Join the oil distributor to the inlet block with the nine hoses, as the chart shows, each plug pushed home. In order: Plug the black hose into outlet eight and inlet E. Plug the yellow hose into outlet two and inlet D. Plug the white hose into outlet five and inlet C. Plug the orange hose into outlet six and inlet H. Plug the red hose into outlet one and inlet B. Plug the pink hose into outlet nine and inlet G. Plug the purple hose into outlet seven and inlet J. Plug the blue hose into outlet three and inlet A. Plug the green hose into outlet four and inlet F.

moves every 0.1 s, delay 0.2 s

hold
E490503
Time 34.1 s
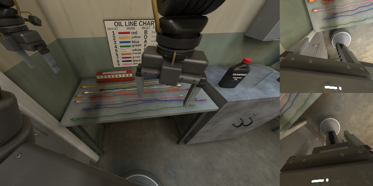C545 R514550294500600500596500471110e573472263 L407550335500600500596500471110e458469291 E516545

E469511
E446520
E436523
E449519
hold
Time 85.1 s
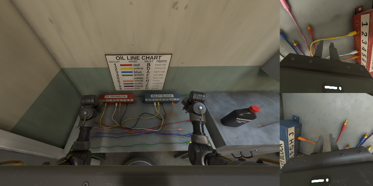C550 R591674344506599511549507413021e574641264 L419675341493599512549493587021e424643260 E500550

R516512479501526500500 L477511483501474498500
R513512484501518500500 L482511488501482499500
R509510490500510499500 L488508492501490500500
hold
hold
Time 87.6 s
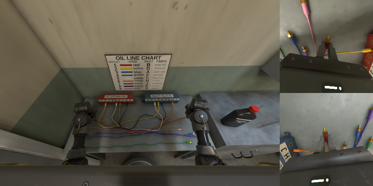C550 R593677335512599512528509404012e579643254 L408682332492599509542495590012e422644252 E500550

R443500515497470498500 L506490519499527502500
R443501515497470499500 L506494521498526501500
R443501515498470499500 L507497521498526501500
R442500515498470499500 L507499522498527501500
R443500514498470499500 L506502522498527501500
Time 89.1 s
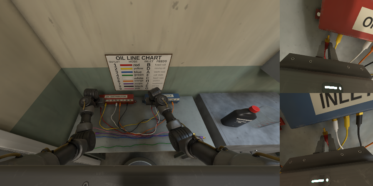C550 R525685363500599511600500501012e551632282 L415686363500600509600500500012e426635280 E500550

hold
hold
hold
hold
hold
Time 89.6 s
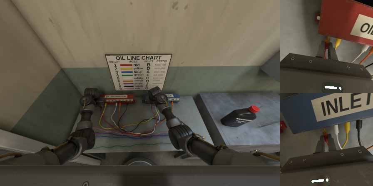C550 R525685365500599512600500501012e551631285 L415686364500600509600500501012e426634283 E500550

hold
R501501503 L500499503499500500500
R501501507 L500499507497500500500
R501501511 L500499511
R500500513 L500501513
R500500514 L500500514
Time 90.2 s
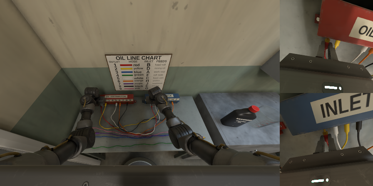C550 R526685366500599512600500501012e551630286 L415685366500600507600500501012e425632285 E500550

R500500518 L500501517
R500500516 L500501517
R499501515
R500501506 L500501506
R500501499 L500501500
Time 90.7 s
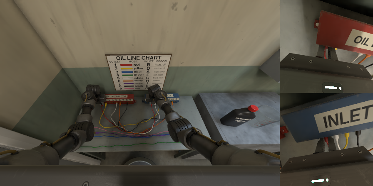C550 R526685372500599511600500501012e550626294 L415686372500600505600500501012e424628293 E500550

R500500498 L500500499
L500500499
hold
hold
R501500499500500500510 L500500500500501500510
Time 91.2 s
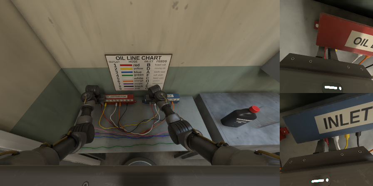C550 R526685370500599512600500501012e550627289 L415686369500600506600500501012e424630289 E500550

R501500499500500500509 L501500500500501500509
hold
hold
R500494499 L499494499
R500482498 L499484498
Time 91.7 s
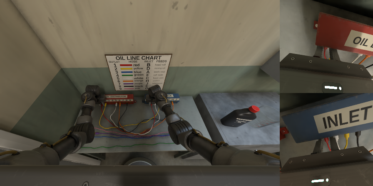C550 R526685370500599512600500501021e550627289 L415686369500600506600500500021e424629289 E500550

R506474490500504500500 L496475491501496500500
R519473477500509500500 L489472480501491499500
R531481465499516501500 L481478470501484499500
R539490458499523502500 L476488463501478499500
R540498457499528502500 L475498463502474499500
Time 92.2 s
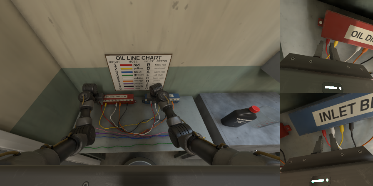C550 R529677365500599512600500495021e551631284 L413677366500600507600500506021e426632285 E500550

R539501460499529501500e518518461 L476501466502473499500
R536501463499530501500 L478501469502472499500
R534501466500530501500 L480500471502473499500
R532501467500530502500 L481500472502473500500
R530501468500529502500 L481500474502473500500
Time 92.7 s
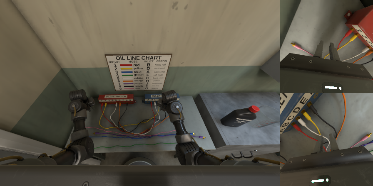C550 R547674345502599511587504451021e559641265 L401674349498599511588496547021e425639271 E500550

R528501470500529502500 L482501475502473501500
R528502471501529501500 L482502476502473501500
R527504472501529501500 L483504477502473501500
R526506473501529501500 L484505478503473501500
R525508476501529501500 L485507478503474501500
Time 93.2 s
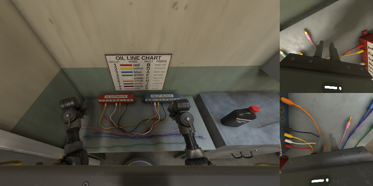C550 R562675329504599511551507414021e568645250 L391675336492599513556494583021e420643258 E500550

R524510477501528501500 L485509480502474501500
R520511480501522501500 L486510483501478502500
R515510485501513500500 L489510486501485501500
R510507491500506500500 L492507490501492501500
hold
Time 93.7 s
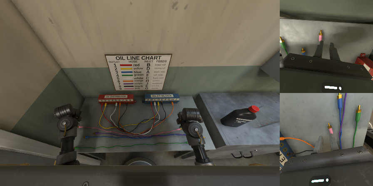C550 R574679317507599510505510401021e576645237 L383678325485598511514491599021e414643247 E500550

L499501499
hold
hold
R497512499496491499500 L501512499495499499500
R494523499493482499500 L501523497492499499500
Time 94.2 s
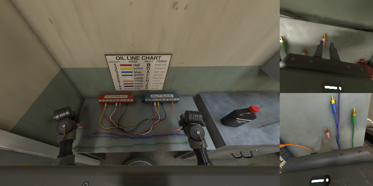C550 R577681314508599510500510400021e576645234 L381680323483598511507490599021e413644245 E500550

R493527500492482499500 L501526497492499500500
R495521501495489499500 L500521498495499500500
R498514500498495499500 L500513499
R500508498500498500479 L500507499499500500479
L500502500500500500500
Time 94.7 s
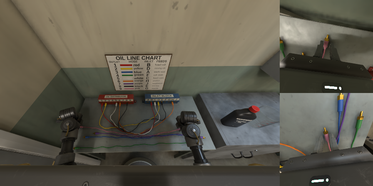C550 R575691314508600502521500402021e574645236 L382690321484599501505500600021e412643247 E500550

L500501500
hold
hold
hold
hold
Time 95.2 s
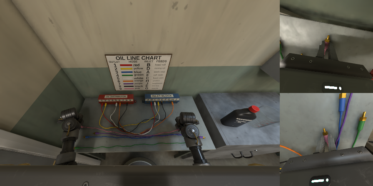C550 R575692314508600502522500403012e573645235 L382691322484599500505500600012e412643247 E500550

R499490502 L503487502502502500500
R499480504502498500500 L507473506504504500500
R499472507505490500500 L515461516507512501500e507501503
R499472508506482499500 L523459528508520501500e512501513
R497474514505477499500 L530469542505524501500e510498527
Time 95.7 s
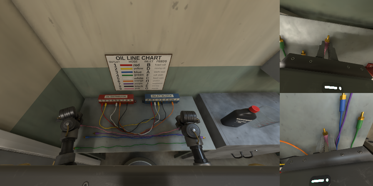C550 R575687315508600505525502403012e574645236 L384684323484598505510496599012e412643246 E500550

R496478522503476498500 L536484551500525502500e507495539
R494485529500475498500 L543495553498526502500e509493541
R493491532498475498500 L551498547498527502500e515493536
R493496532498475498500 L559499535498526501500e519495527
R494498531499476498500 L565499524498526501500
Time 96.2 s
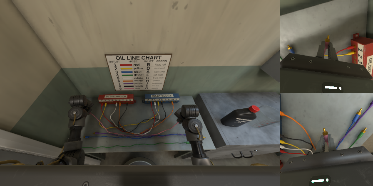C550 R572675326506599512565505424012e570645245 L405673347486598516555494583012e418641263 E500550

R493499532499475499500 L569499515499526501500
R492499533498475499500 L569500510499526501500
R493499533498475499500 L568501509498526500500
R493499532498476499500 L569502509497527500500
R493500532498476499500 L570501508498527500500
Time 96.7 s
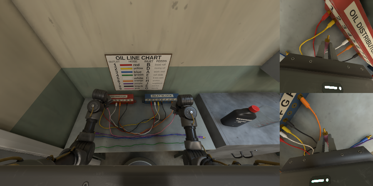C550 R569675344503599511591501460012e565642263 L438673356491598518586498550012e429639272 E500550

R493502532498476499500 L570501507498526500500
R494507530499478500500 L569502507498526500500
R495514527499483500500 L563507508498524500500
R497520519500491500500 L543518510499516499500
R499522513500497500500 L522526510
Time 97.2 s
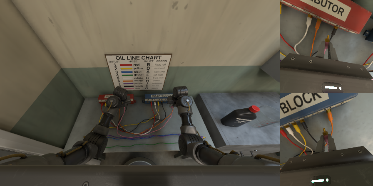C550 R566677358500600509600500495012e563636276 L470674359498599517599501510012e442636278 E500550

R499517509 L506525511500501499500
R499510510 L500517511
L498508508
R500502502
hold
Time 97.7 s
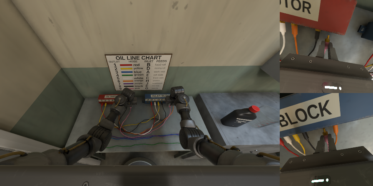C550 R565685365500600508600500500012e565633282 L479685364500599516600500500012e447631285 E500550

hold
hold
hold
hold
hold
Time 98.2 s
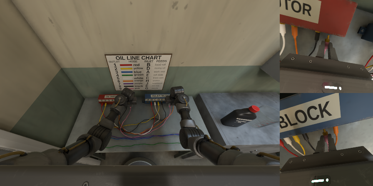C550 R565685365500600508600500500012e565633283 L479685365500599516600500501012e447631285 E500550

L500500500
hold
L499500500
hold
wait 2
R501500504 L501500503
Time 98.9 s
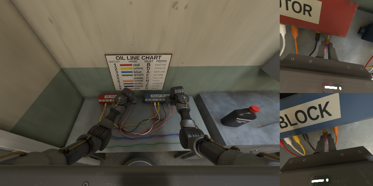C550 R565685365500600508600500500012e565633283 L479685365500599516600500501012e447631285 E500550

R501500507 L501500507
R501500511 L501500511
R500500513 L500500513
R500499514 L500500514
R500500518 L500500517
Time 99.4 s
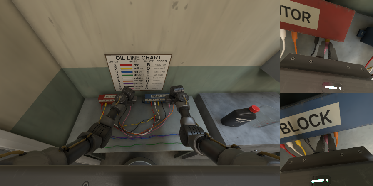C550 R566686368500600508600500500012e565630287 L479685368500599515600500501012e448629289 E500550

R500500517 L500500516
L500501515
R500500505 L501501506
R500500500 L501500500
R500500499 L501500499
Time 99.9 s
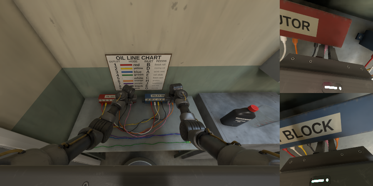C550 R566686372500600506600500500012e566628292 L479685372500599514600500501012e449626294 E500550

R500500499 L500500499
hold
hold
R500500500500500500510 L500500499500500500510
R500500500500500500509 L500500499500500500509
hold
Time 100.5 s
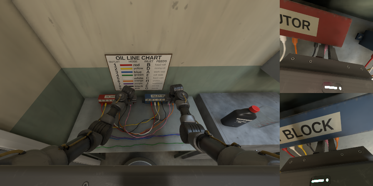C550 R566686370500600508600500500012e565629288 L479685370500599516600500501012e448628290 E500550

R500499499
R500492499 L500493499
R500480498 L500481498
R506472488500503500500 L492473490500497500500
R517473471501509500500 L478474476500492500500
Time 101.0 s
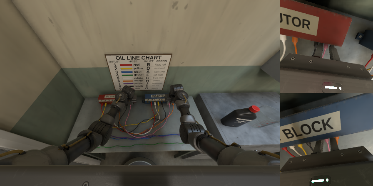C550 R566684370500600508600500500021e565629288 L479683369500599516600500501021e448628289 E500550

R528482456501516501500 L465482462500485499500
R534491447501523502500 L457491454499479498500
R536498445501528502500 L454498453498474498500
R535501448501531501500 L454501455498471498500
R533502453501531501500e507513459 L457502458499470498500e479514460
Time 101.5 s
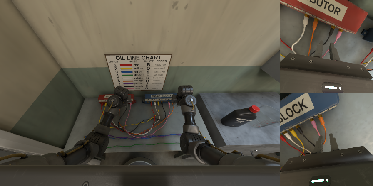C550 R575674355500599510598502480021e565637274 L467674357499599516598498519021e442637277 E500550

R531501456501531501500e507510462 L460502460499469498500
R528501457501531501500e508508463 L462501461499469498500
R528500459501531500500e510506464 L463500463499469498500
R526501461502531500500 L465501465500470498500
R526501463502531500500 L466502467500470498500
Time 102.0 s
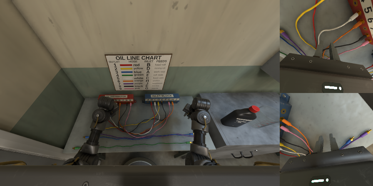C550 R592674328504599512569506428021e569645249 L444674334496599513572494570021e430644253 E500550

R525503464502530499500 L468504468500470498500
R525505465502531499500 L468505469500470498500
R523509467502530499500 L471508471501471499500
R521510470501529499500 L473511474501473499500
R519511474501523499500 L477512479501478499500
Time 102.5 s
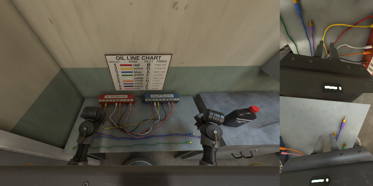C550 R604675311511599512527508404021e573645235 L428676319494599510531492595021e423645240 E500550

R515510480501514500500 L482510484501487500500
R509507488500506500500 L489507491
R503504495 L495503496500499500500
R501501499
hold
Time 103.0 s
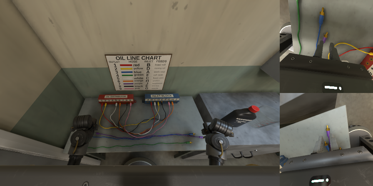C550 R612680299515598509494510401021e574645225 L417680309492599510500490599021e419645229 E500550

hold
hold
hold
R499512501496501500500 L501512499496507500500
R499523501492502500500 L501524499492514501500
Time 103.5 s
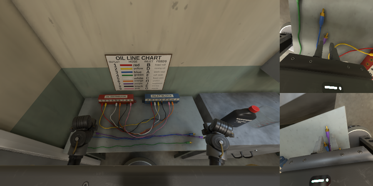C550 R612680299515598509494510401021e574645225 L417681309492599510500490599021e419645229 E500550

R499526501493502500500 L501526499492513501500
R500521501495501500500 L501521500495509501500
R499514499 L501514499498504500500
R499507499 L500508499
R499503499 L500503499
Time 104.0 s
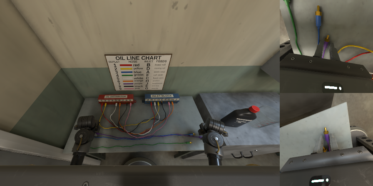C550 R612690299515599499491500400021e578644226 L417691309492600502516500599021e421645230 E500550

L500501500500500500500
hold
R500500500500500500479 L500500500500500500479
hold
hold
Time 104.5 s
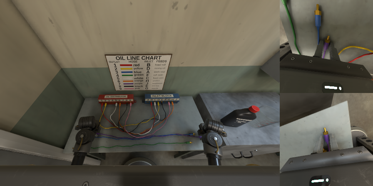C550 R612692299515599499492500400021e578644227 L418692309492600501517500599021e422645231 E500550

hold
hold
hold
R500488502502499500500 L501489502501501500500
R498475505504496500500 L502478504502502500500
R497465511506487499500 L504468510506509501500
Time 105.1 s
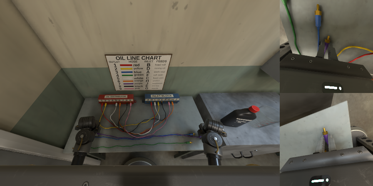C550 R612692299515599499492500400012e578644226 L418692309492600501517500599012e422645231 E500550

R495464518507478499500 L506465517508517501500
R494471530505473498500 L508470529506523501500
R494481541501472498500 L509478542502525502500
R495491548498471497500 L510489550498526502500
R494497550498471498500 L510495552497526502500
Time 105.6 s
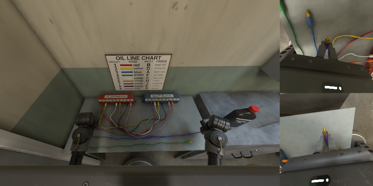C550 R610677307515598512518510402012e575645231 L420678316493599513537491592012e422645235 E500550

R494498549498471498500 L513498550498525502500
R493497547499471498500 L517498548499525502500
R491497546499471498500 L524498544499526501500
R488499546499472499500 L531498540498526501500
R483499546498471499500 L539499533498526501500
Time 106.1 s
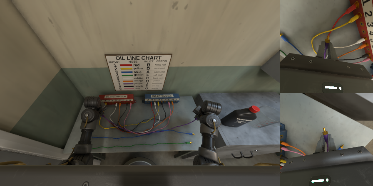C550 R607674331512598516565504424012e575643253 L427675341494599512574496567012e427643260 E500550

R477499543498471499500 L545500526498526501500
R469500534498471499500 L549501518499526500500
R462501526499471499500 L550502513499525500500
R458505519499471499500 L546508511498522500500
R459510516499474500500 L538515511498518500500
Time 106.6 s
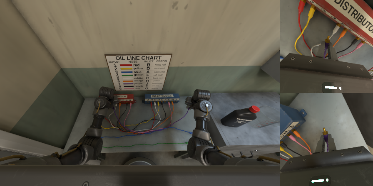C550 R598674353505599516594501466012e573638271 L447675356498599510596500526012e437637276 E500550

R471519514499484501500 L523521511499511499500
R486526512499494501500 L509523510
R496523511500499500500 L501519510
R499514511 L499511509
R501506507 L499505506
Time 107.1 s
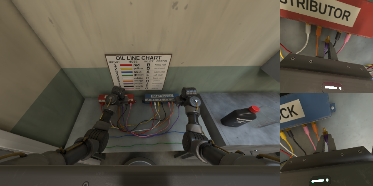C550 R582681362500599515600500501012e569635277 L463683362500600507600500500012e443633283 E500550

R501502502
hold
hold
hold
R500501503 L500500504
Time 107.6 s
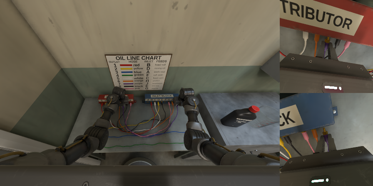C550 R582685365500599516600500501012e570634280 L463686365500600508600500501012e443632285 E500550

R500501507 L500500508
R500500510 L500499512
R500500513 L499500513
R500500514 L499499514
R499500517 L500500517
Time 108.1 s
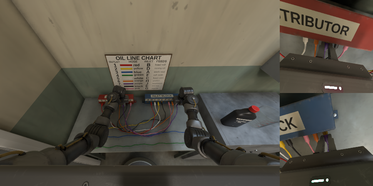C550 R582686368500599515600500501012e571632283 L463686368500600507600500501012e443629290 E500550

R500500516 L500500516
L500500515
R500500506 L500500505
R500500499 L500500500
R500500498 L500500499
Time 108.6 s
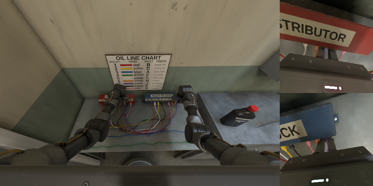C550 R582686372500599514600500501012e572630289 L463686372500600506600500501012e444627295 E500550

R500500498
hold
hold
hold
R500500499500500500510 L499500499500500500510
R500500499500500500509 L499500499500500500509
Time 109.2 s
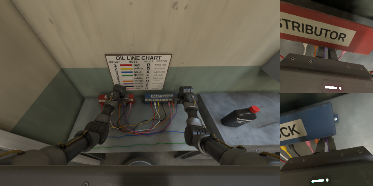C550 R582686370500599516600500501012e571631284 L463686370500600508600500501012e443628291 E500550

hold
hold
R500498499 L500497500
R500488499 L500487499
R500478496500501500500 L498475495
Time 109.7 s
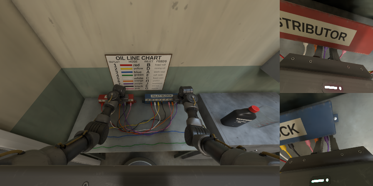C550 R582685370500599516600500501021e571631284 L463685370500600508600500501021e443628291 E500550

R502472487500509501500 L487472481501495500500
R504475476499518501500 L473476467501489500500
R507484467499524502500 L462487455500482499500
R509493461499526502500 L456495451500476498500
R510500459499527502500 L455501450500472498500
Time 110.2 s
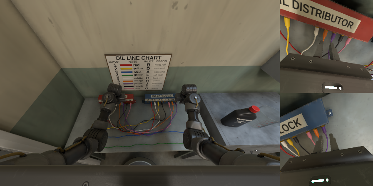C550 R583674361502599515598501480021e569635278 L454674359500600509599499514021e440636279 E500550

R510501459500528502500 L455501450500470499500e484518453
R510501460500528502500 L458501453500470499500
R510500459500528502500 L459501455501469499500
R510500459500528502500e505509465 L461500458501468500500
R509501459500527502500e504508465 L464500459501469500500
